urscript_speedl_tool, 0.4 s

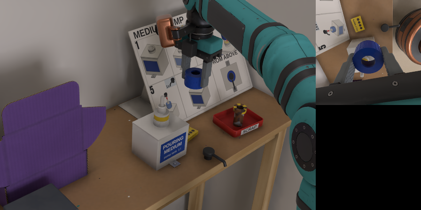R 125 618 1090, 1 100 0, 74 0 -67, 50. Camera 1639, 3 54 84, 100 -5 0

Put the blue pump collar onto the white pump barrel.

speedl(in_tool([-0.126, -0.093, 0.023, 0.00, 0.01, -1.67]), a=5)
rq_move(162)
